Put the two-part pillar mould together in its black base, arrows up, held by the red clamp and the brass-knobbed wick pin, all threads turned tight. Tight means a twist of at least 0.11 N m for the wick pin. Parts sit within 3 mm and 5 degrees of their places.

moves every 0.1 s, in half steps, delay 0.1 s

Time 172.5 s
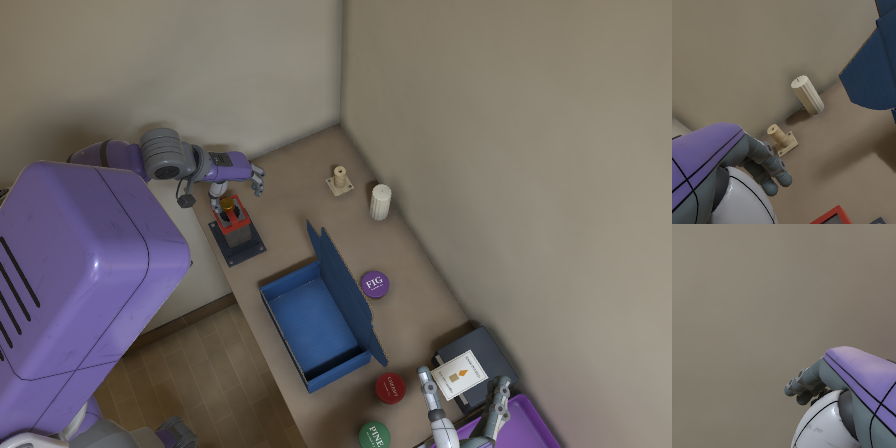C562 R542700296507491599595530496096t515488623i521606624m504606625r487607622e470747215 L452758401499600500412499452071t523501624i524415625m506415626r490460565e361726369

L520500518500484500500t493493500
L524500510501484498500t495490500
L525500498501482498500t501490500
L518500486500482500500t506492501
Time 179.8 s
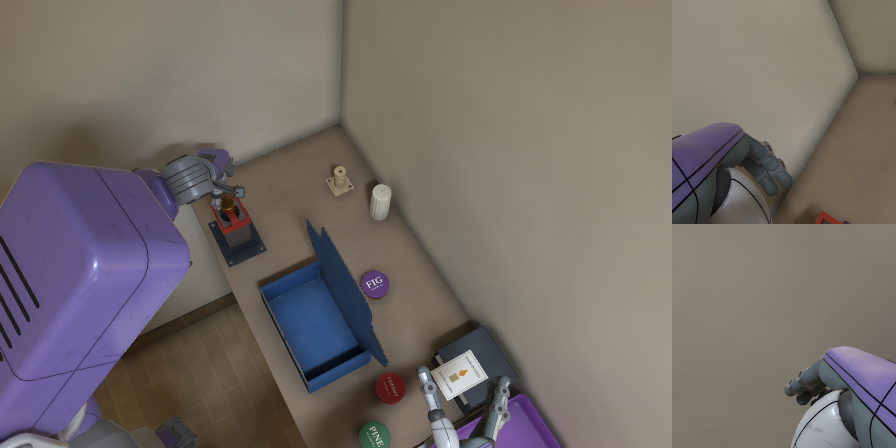C562 R542700296507491599595530496096t515488623i521606624m504606625r487607622e470747215 L444758406499600500495500400063t509493624i524415625m506415626r490460566e376738361

hold
Lt509496501
Lt506494501i500503500m500503500
L495498503t504490501i500508500m500509500
L488498499501498498500t504488500i500512500m500512500
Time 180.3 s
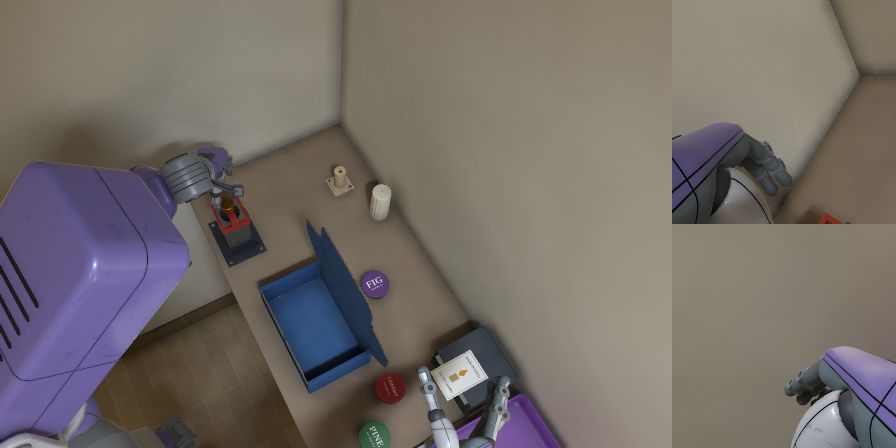C562 R542700296507491599595530496096t515488623i521606624m504606625r487607622e470747215 L443758406499600500495500400063t511493624i524416625m506415626r490460566e375738361

L497498479i500512500m500513500
L514500456t501490500i500512500m500513500
L526502447t500490500i500513500m500513500
L531504452t502491500i500512499m500512499
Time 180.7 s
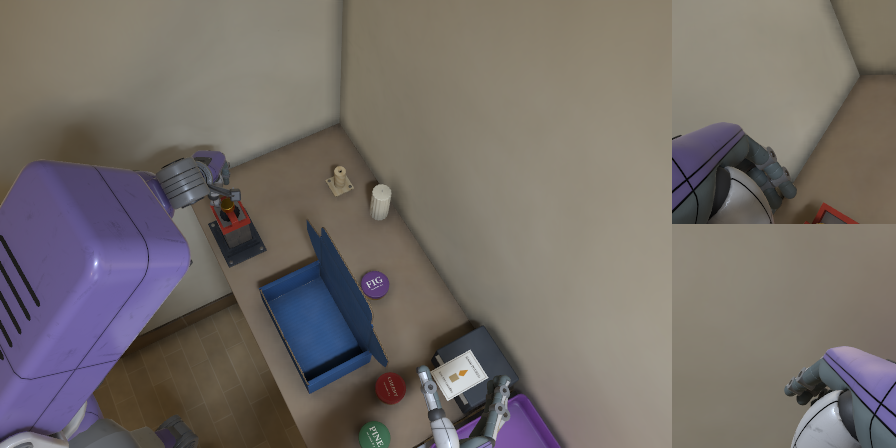C562 R542700296507491599595530496096t515488623i521606624m504606625r487607622e470747215 L443758403500600500496500400032t513478624i524431626m506431626r490460566e374739360

L524504471t504490500i500506499m500506499
Lt504498499i499501499m500501499
L505502495t503491497i498508497m500506497r500500499
Lt504482494i498513496m500511495r500500497
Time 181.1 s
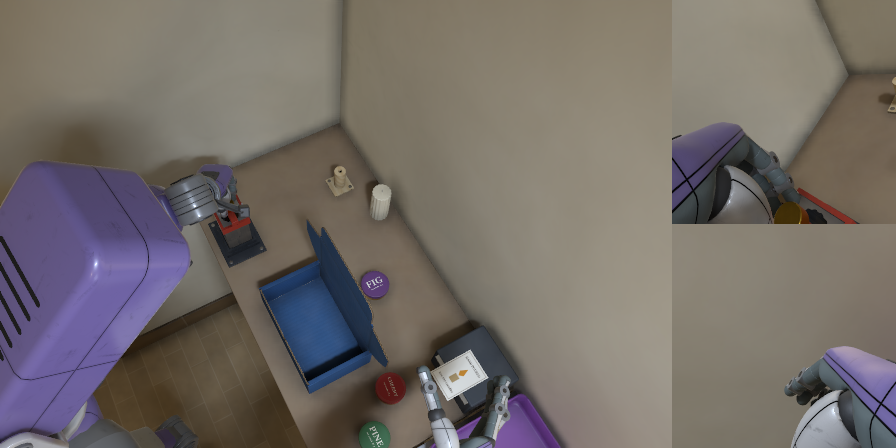C562 R542700296507491599595530496096t515488623i521606624m504606625r487607622e470747215 L446759397500600500496500400020t512473625i524437626m506439626r490460566e378741358

Lt504477493i498515495m499513494
Lt504478493r500500497
Li497514495r500500497
hold
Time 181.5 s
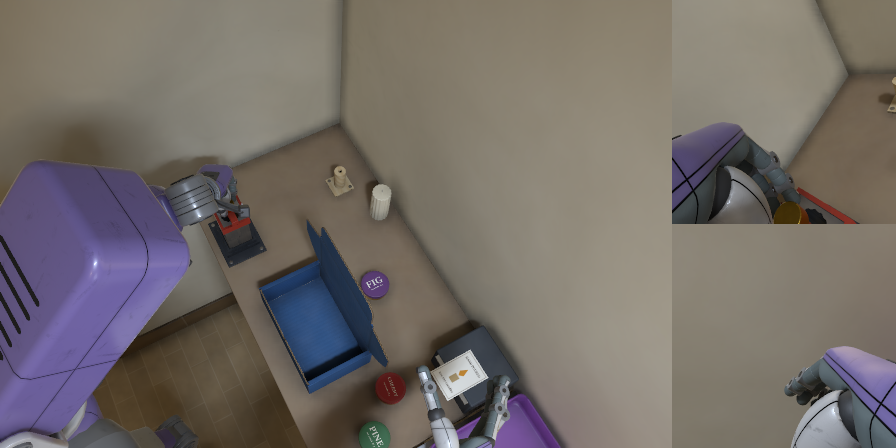C562 R542700296507491599595530496096t515488623i521606624m504606625r487607622e470747215 L447759397500600500497500400017t511471624i525438625m505440625r490460562e378741358

Lr500499497
hold
L503500497498502499500
L505500497498516499500r500499498
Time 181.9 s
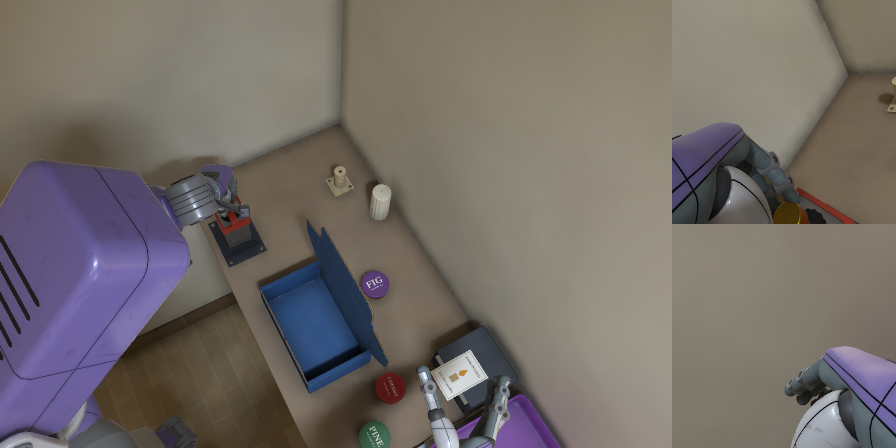C562 R542700296507491599595530496096t515488623i521606624m504606625r487607622e470747215 L447759397500600500497500400017t511471624i524438625m505440625r490459559e378741358

L505500497500530500500
L503500495501538498500
L503500497501540498500r500499499
L505500497498538499500e461480515
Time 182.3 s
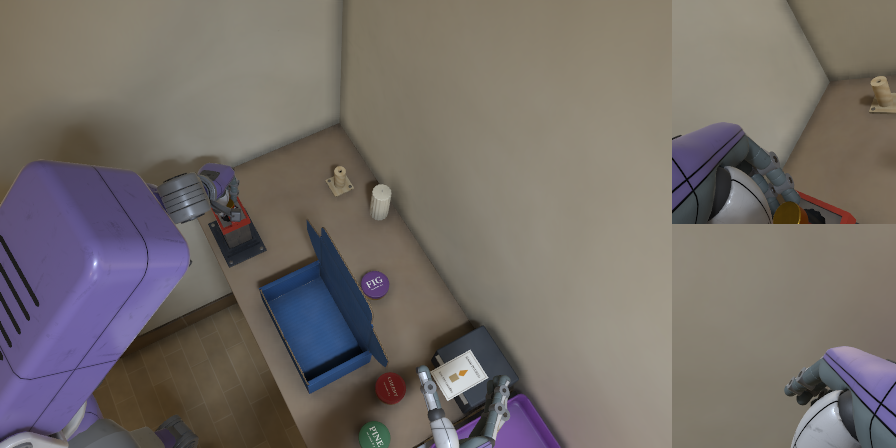C562 R542700296507491599595530496096t515488623i521606624m504606625r487607622e470747215 L447759397500600501480501402017t511471624i524438625m505440625r490458557e373739359

L505500497498538499500
L505500497498540499500
L503500495500540500500
L503500495500540500500
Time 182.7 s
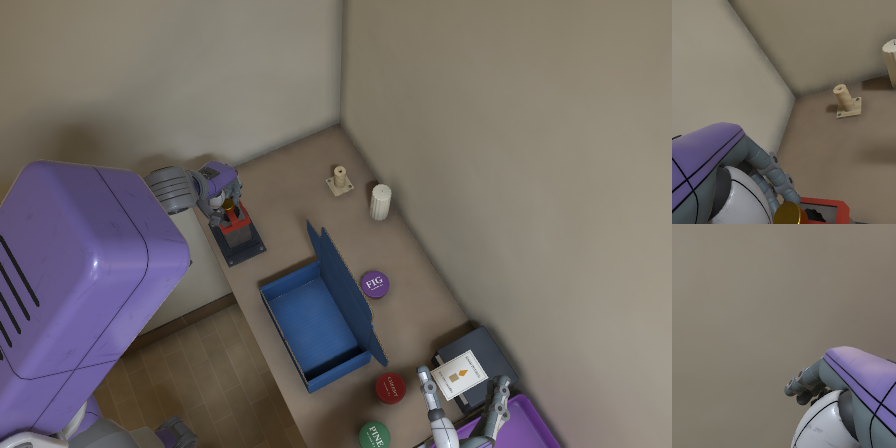C562 R542700296507491599595530496096t515488623i521606624m504606625r487607622e470747215 L447759397500600500455500411017t511471624i524438625m505440625r490457556e365735361

L503500495498540499500
L503500495499540498500
L503500495499540498500
L503500495498540499500
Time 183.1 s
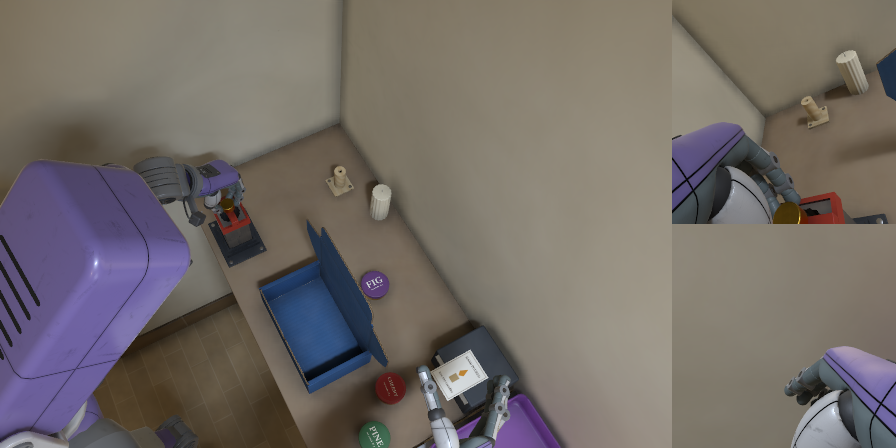C562 R542700296507491599595530496096t515488623i521606624m504606625r487607622e470747215 L447759397500600500433500426017t511471624i524439625m505440625r490457556e359730364

L503500495498540499500
L503500495500540500500
L503500495500540500500
L503500495498538499500
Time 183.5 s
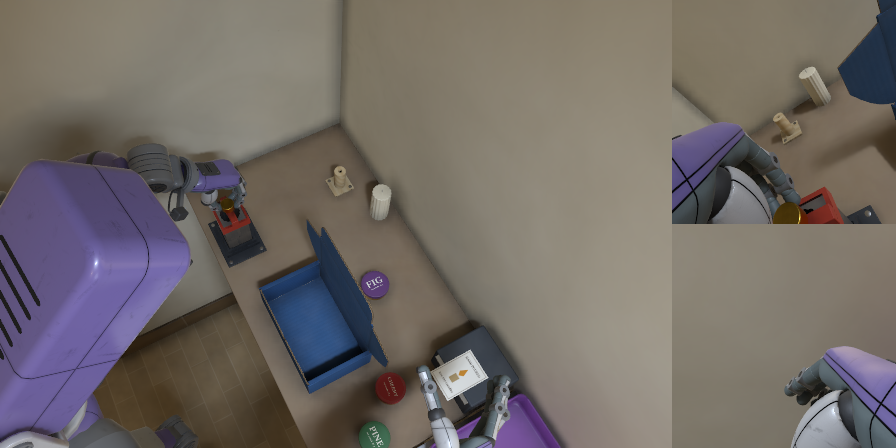C562 R542700296507491599595530496096t515488623i521606624m504606625r487607622e470747215 L447759397500600500415500447017t511472624i524439625m505440625r490457556e355725367

L503500495498536499500
L501500496499524498500
hold
hold
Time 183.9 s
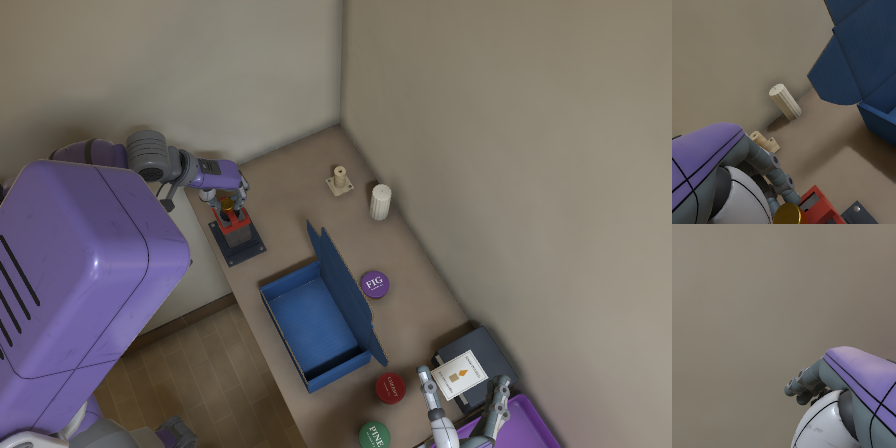C562 R542700296507491599595530496096t515488623i521606624m504606625r487607622e470747215 L447759397500600500405500468017t511472624i524439625m505440625r490457556e353721369

hold
L503500495500514500500
L503500495500526500500
L502500494500532500500
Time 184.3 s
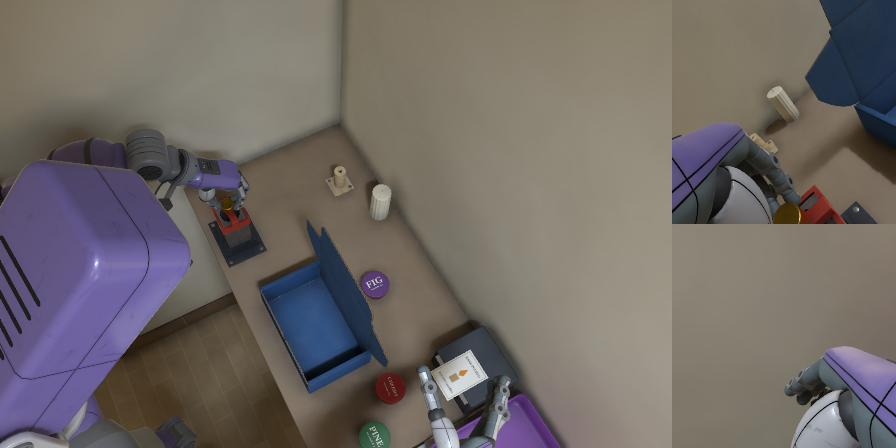C562 R542700296507491599595530496096t515488623i521606624m504606625r487607622e470747215 L447759397501600500404501471017t511472624i524439625m505440625r490457556e353721370

L502500494498530499500
L502500494498532499500t504478493i497514495m501511495
L502500494500530500500
L502500494500520500500
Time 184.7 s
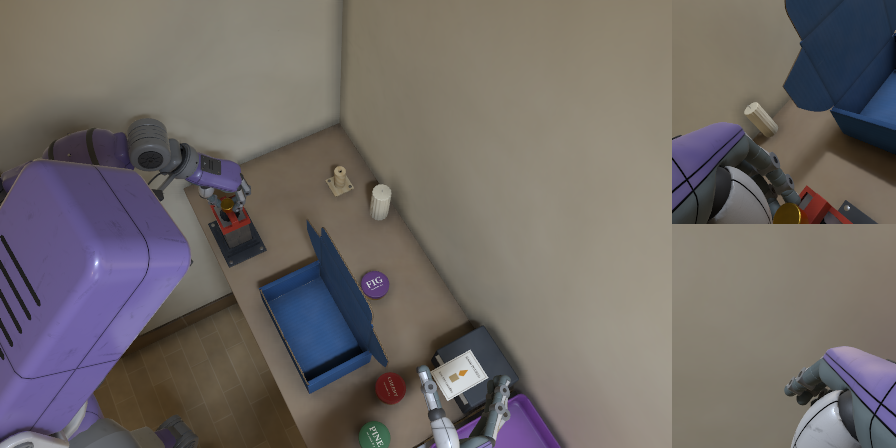C562 R542700296507491599595530496096t515488623i521606624m504606625r487607622e470747215 L447759396500600500400500492017t511472624i524439625m505440625r490457556e354718372

hold
hold
L502496494t504483495i498510496m499508496
L502494494t501494499i499503499m500503499
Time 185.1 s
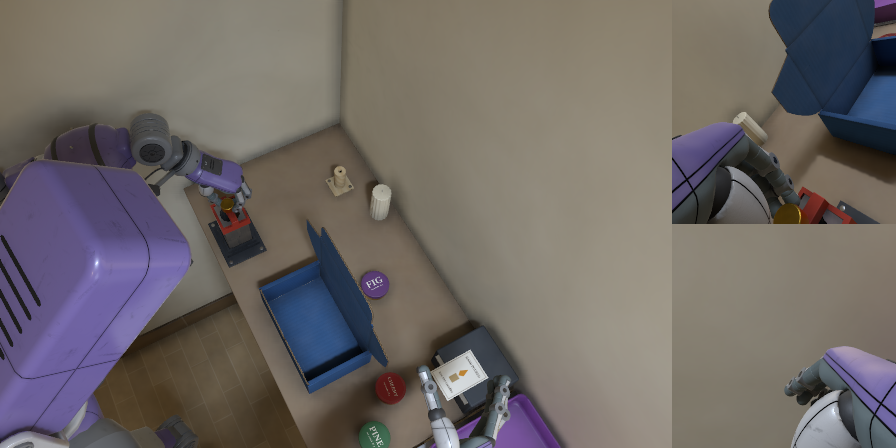C562 R543700296507491599595530496096t515488623i521606624m504606625r487607622e470747215 L447759396500600500400500500018t510473624i524440625m507440625r490457556e355718372

Lt500501500i500499500m500499500
L499494496i500499500
L497498495t501501500i500498500m500498500
L496504499499494502500t501501500i500497500
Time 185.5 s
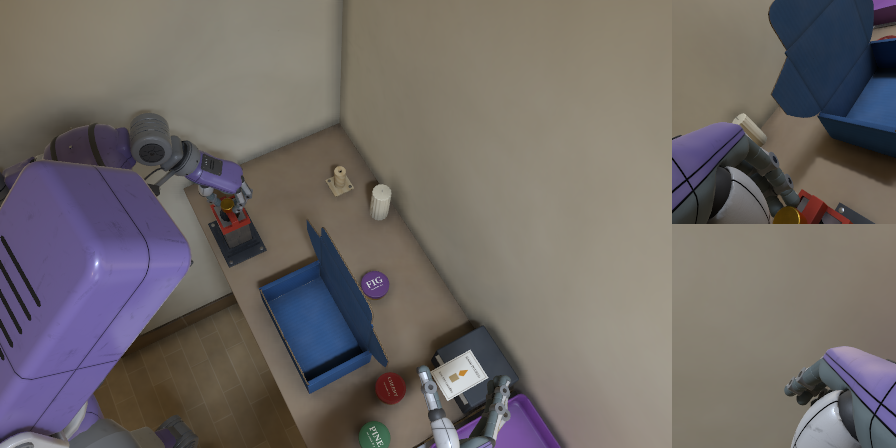C562 R543700296507491599595530496096t515488623i521606624m504606625r487607622e470747215 L447758396500600500400500501022t509475624i524439625m506438626r490457556e355718373

L494508498499458502500t502505500i500493500m500494499r500501501
L494506498499418502500t503509500i500488500m500486499r500501505
L497502497500396500500t504507500i500489500m500485499r500501505e503546466
L501498498500390500500t503503500m500490500r500501506
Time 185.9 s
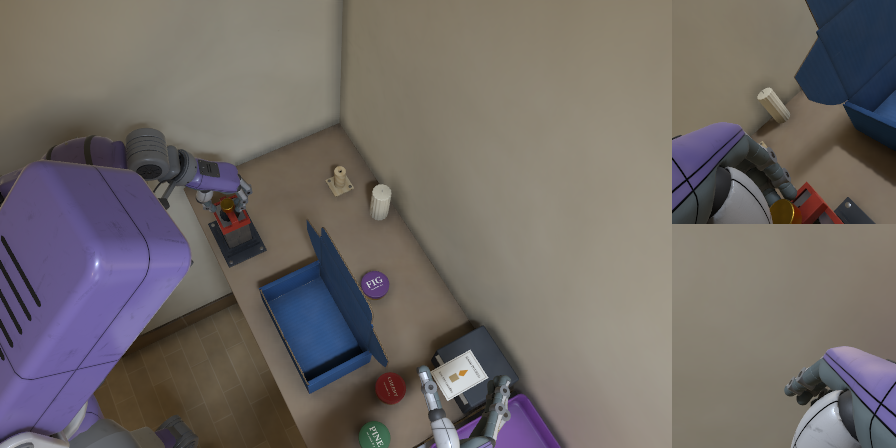C562 R542700296507491599595530496096t515488623i521606624m504606625r487607622e470747215 L446759395499600499407499464039t512482624i524428625m506427625r490458559e352719370

L502500501502390501500t502500500m500499500r500501505
L503498503502388501500r500501504
L502500501502388501500
L502498499501396502500
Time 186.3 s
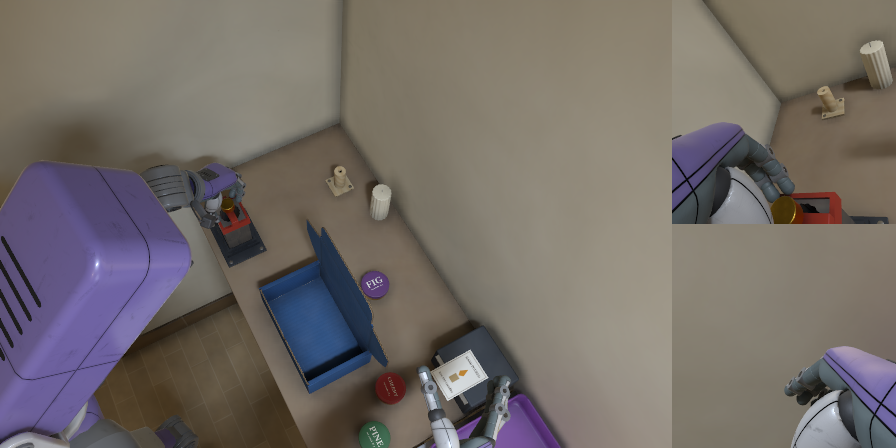C562 R543700296507491599595530496096t515488623i521606624m504606625r487607622e470747215 L447759395500600499457499410044t514483624i524424625m506423625r490459565e362733363

L502498499501432502500
hold
hold
hold
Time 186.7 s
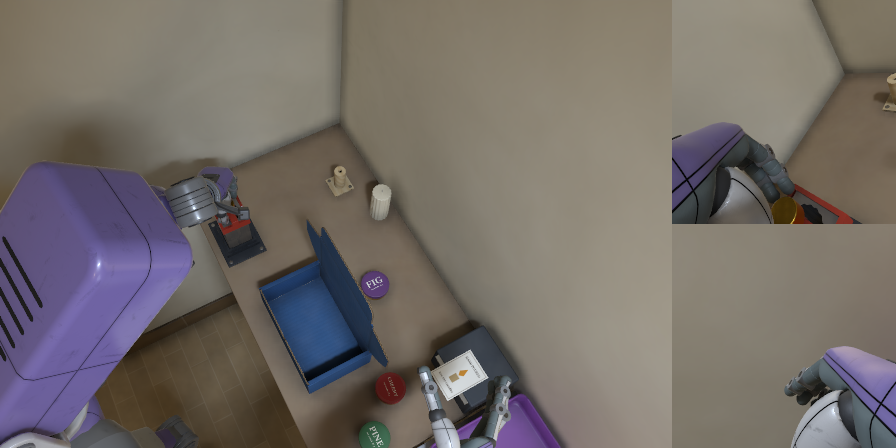C562 R543700296507491599595530496096t515488623i521606624m504606625r487607622e470747215 L447759395500600500496500400044t514483624i524424625m506423625r490460566e377740359

L500504500t501495500i500505500m500505500
Lt501489500i500511500m500510500
Lt501489500i500511500m500511500
L500498500t500490500i500512500m500511500
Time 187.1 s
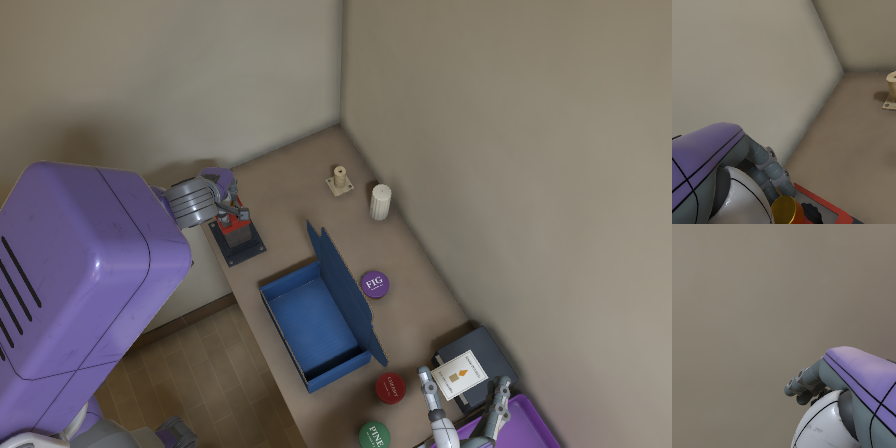C562 R543700296507491599595530496096t515488623i521606624m504606625r487607622e470747215 L447759395500600500495500400030t515476624i524431625m506430625r490460566e377740359

L501496498t500491501i500499500m500502501
Lt500499500i499502499m500501499
Lt501494497i499507497m500505497r500500499
Lt501487494i498514496m500511495r500500497
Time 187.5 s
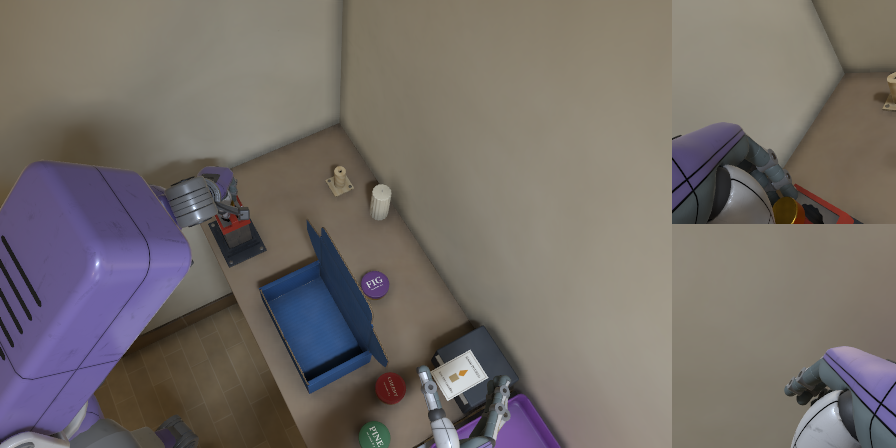C562 R543700296507491599595530496096t515488623i521606624m504606625r487607622e470747215 L447759395500600500495500400022t515469625i524432626m506432626r490460566e377740359

Lt502482493i498516496m499514495
Lt502481493i498515496m499513495r500500497
L499498498500502500500r500500497
L499498498500514500500
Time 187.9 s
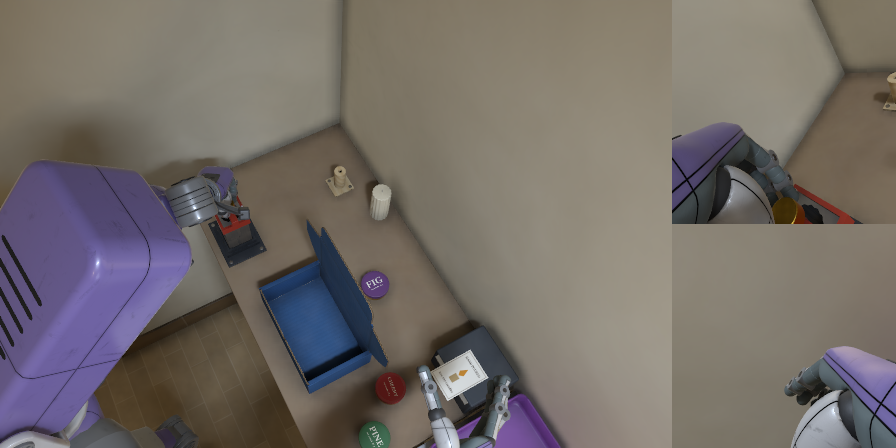C562 R543700296507491599595530496096t515488623i521606624m504606625r487607622e470747215 L447759396500600500495500400019t515468623i525435626m506434625r490460562e377740359

L499498498500528500500r500500497
L499498498500538500500
L499498498498540499500r500499497
L501498498498540499500
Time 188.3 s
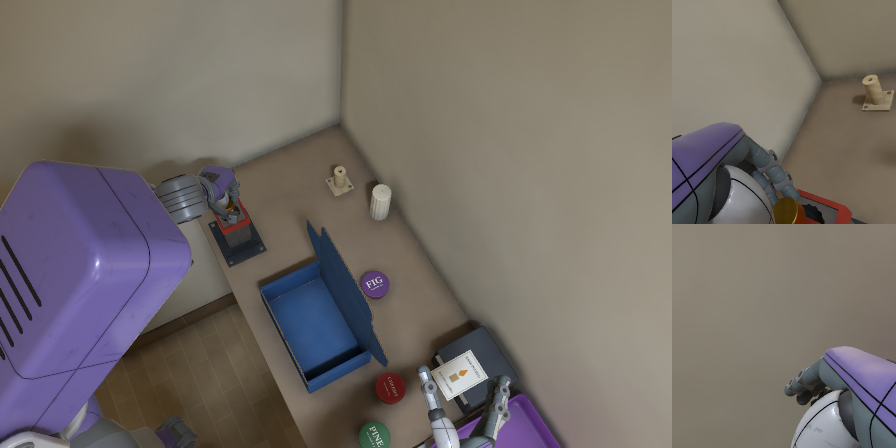C562 R543700296507491599595530496096t515488623i521606624m504606625r487607622e470747215 L446759396500600500476500403018t517468623i525435626m506435625r490459559e372738360

L501498496500540500500
L499498496500540500500t499481493m500510496r500499499
L499498496500540500500e461470515
L499498496500540500500
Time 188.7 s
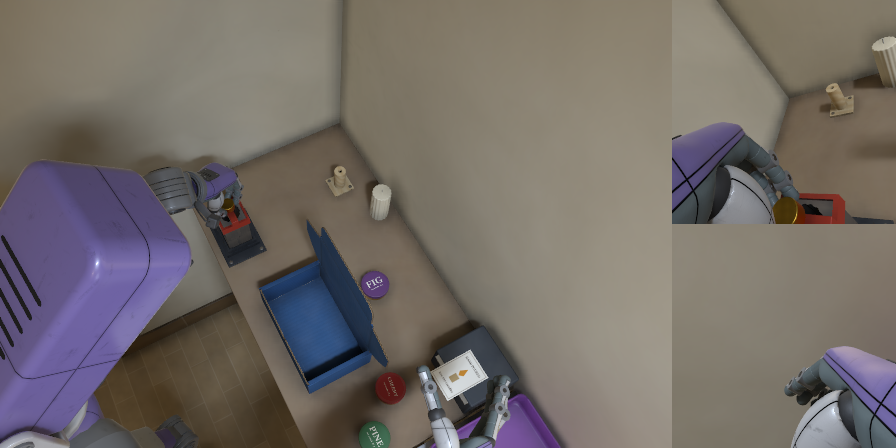C562 R543700296507491599595530496096t515488623i521606624m504606625r487607622e470747215 L446759396499600500451499413018t517468623i524435626m506435625r490458557e364735362

L499498498500540500500
L499498498498540499500
L499498498498540499500
L499498498499540498500
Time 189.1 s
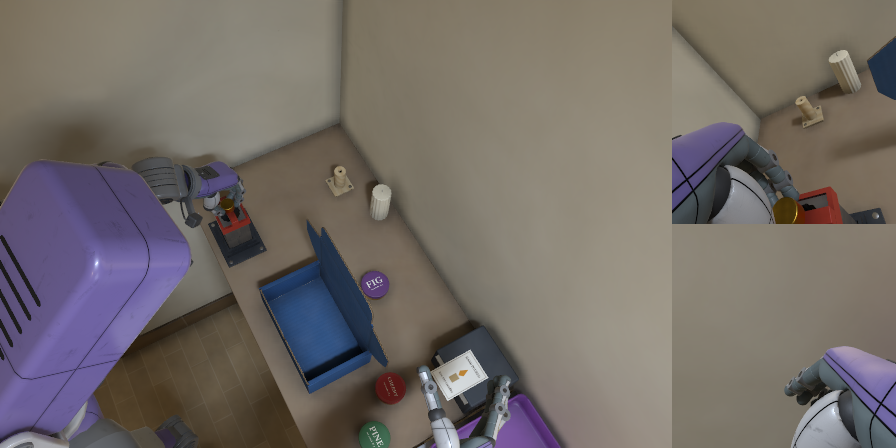C562 R543700296507491599595530496096t515488623i521606624m504606625r487607622e470747215 L446759396499600500430499429018t517468623i524435626m506435625r490458556e358729365

L499498496501540498500t497481493r500499499
L499498496500540500500
L499498498500540500500
L499498498500540500500
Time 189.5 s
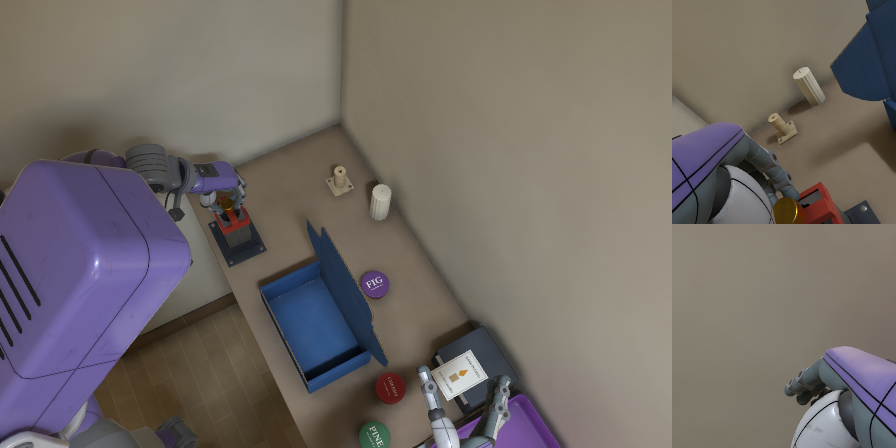C562 R543700296507491599595530496096t515488623i521606624m504606625r487607622e470747215 L446759396499600500413500450018t517468623i524434626m505435625r490457555e353723367

L499498498500538500500
L499498498500526500500
hold
Lt495482493
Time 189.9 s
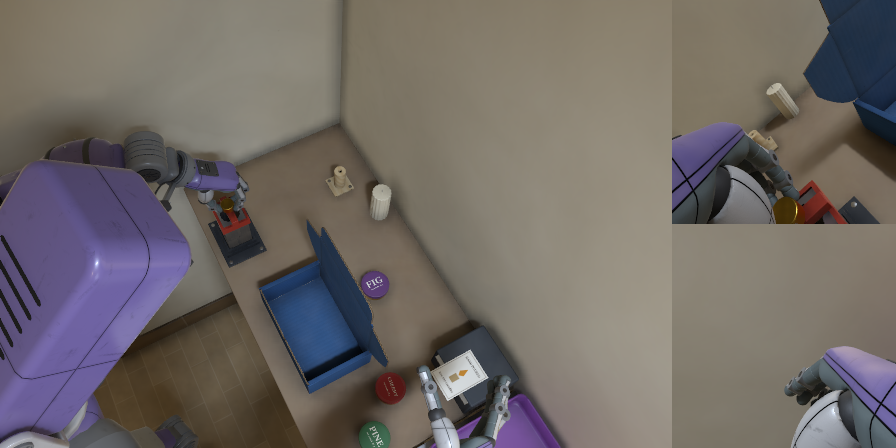C562 R543700296507491599595530496096t515488623i521606624m504606625r487607622e470747215 L446759396500600500405500469018t518468623i525434626m505436625r490457555e352719370

hold
Lt495486495i498511497m501507497
L499494496t498495499i499504499m500503499
L499492496t500501500i500499500m500499500
Lt500501500i500499500m500499500
L501492496t500502500i500499500m500499500
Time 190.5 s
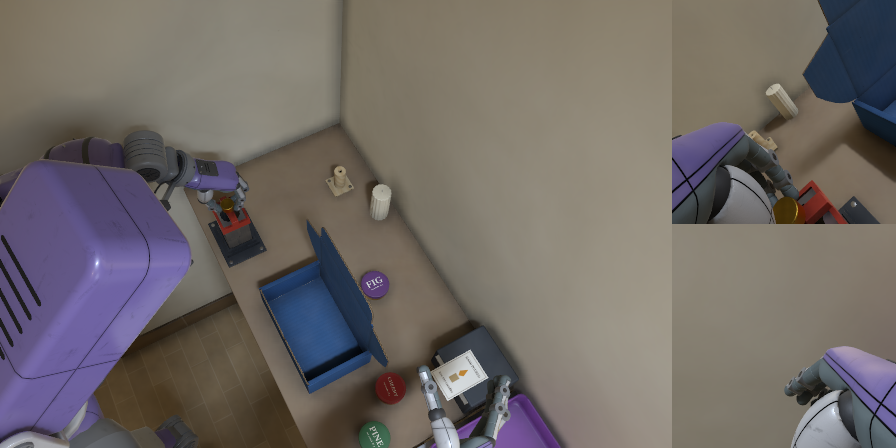C562 R543700296507491599595530496096t515488623i521606624m504606625r487607622e470747215 L446759396499600500405500469020t518469623i525433626m505434625r490457555e351718370

L501488498500502500500t500503500i500499500m500499500
L501480498t500506500i500495499m500496499r500501502
L500466500t499512501i499490500m501489499r500501505
L498452499t498516501i499486500m501484500r500501505
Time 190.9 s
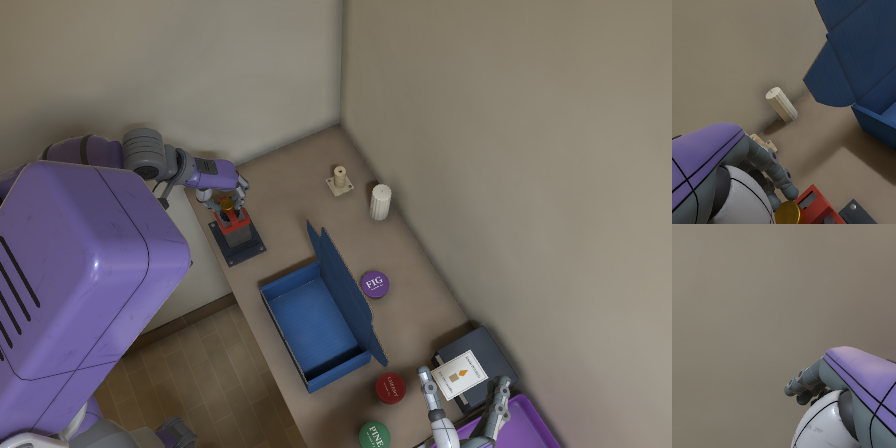C562 R543700296507491599595530496096t515488623i521606624m504606625r487607622e470747215 L446756396500600500405500470027t518472623i525430626m505431626r490457556e351718371

L494444500t498516501i499488500m501487500r500501505
L488444499r500501505
L467456493r500501504
L446470486r500501503
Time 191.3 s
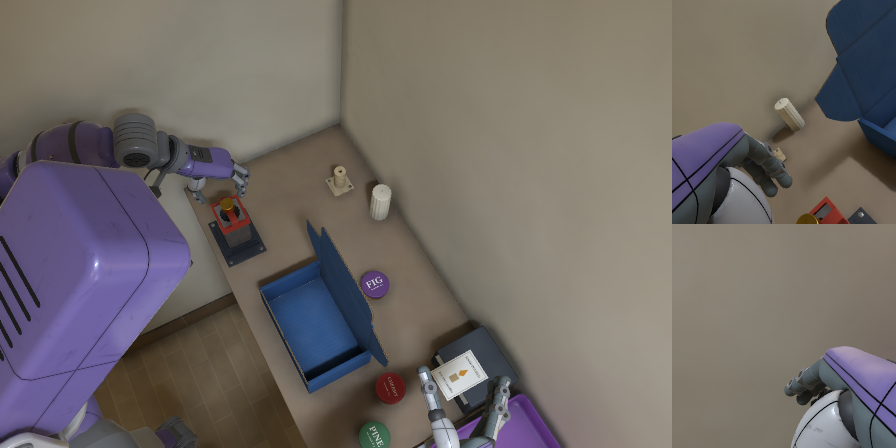C562 R543700296507491599595530496096t515488623i521606624m504606625r487607622e470747215 L445746395499600501405500470060t515490625i524416626m506415625r490459563e351713373

L428482481e430464467
L423492478e435496448
L430500482
L443502487
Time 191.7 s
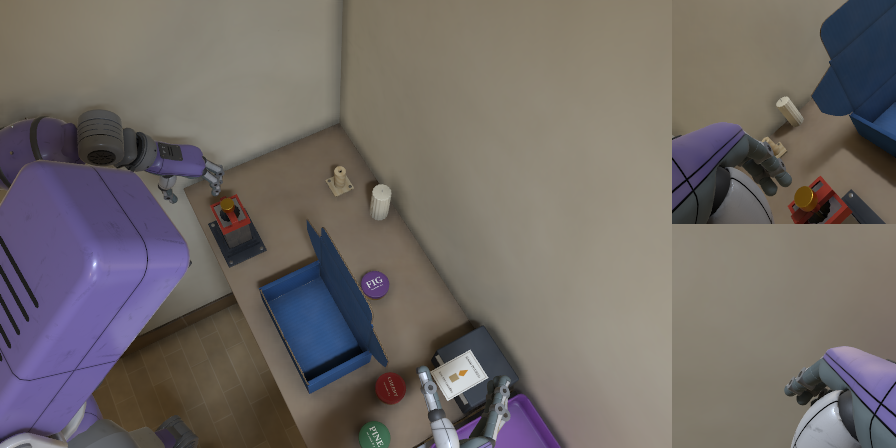C562 R542700296507491599595530496096t515488623i521606624m504606625r487607622e470747215 L432741392500600501405500470062t515492625i523415626m506414625r490460566e338706368

L467500493
hold
L498500499
hold
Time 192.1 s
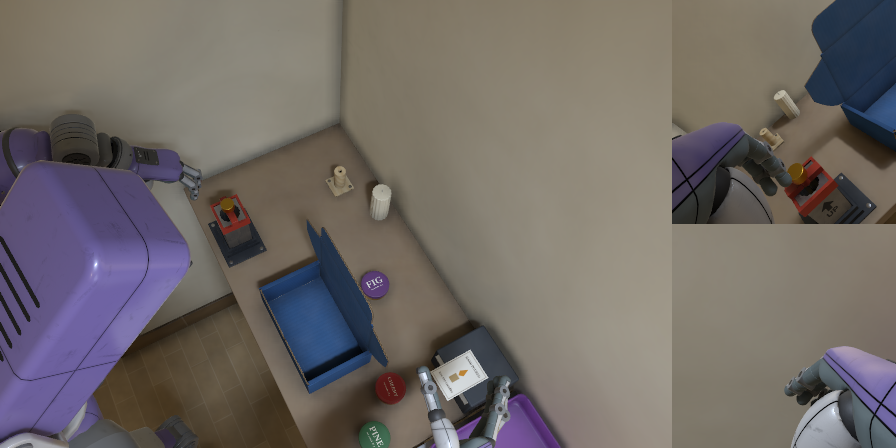C562 R542700296507491599595530496096t515488623i521606624m504606625r487607622e470747215 L424741390500600500405500470062t515492625i523415626m506414625r490460566e333710360

hold
hold
hold
hold
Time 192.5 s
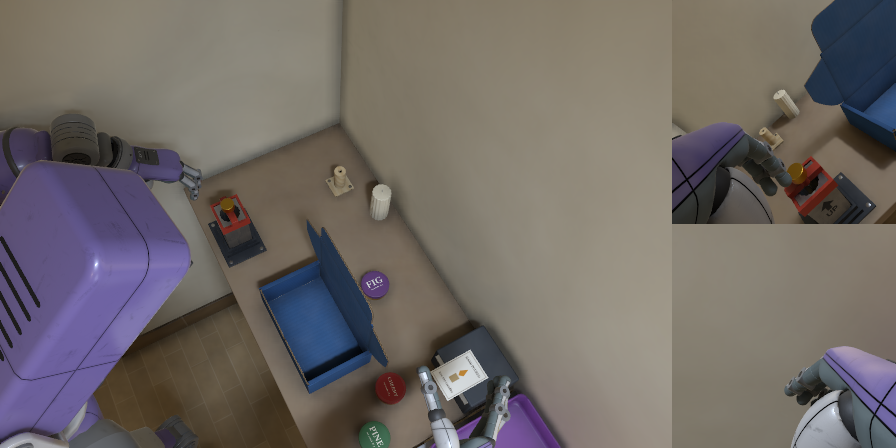C562 R542700296507491599595530496096t515488623i521606624m504606625r487607622e470747215 L424741390500600500405500470062t515492625i523415626m506414625r490460566e333710361

hold
hold
hold
hold
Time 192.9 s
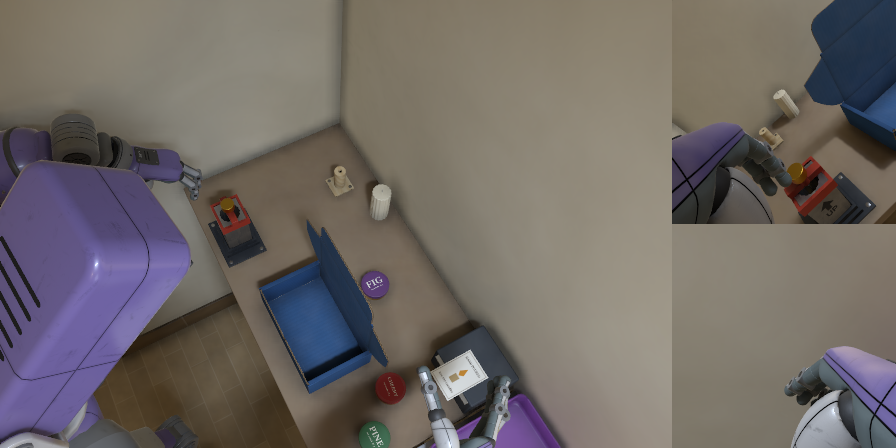C562 R543700296507491599595530496096t515488623i521606624m504606625r487607622e470747215 L424741390499600500405500470062t515492625i523415626m506414625r490460566e333710361

done
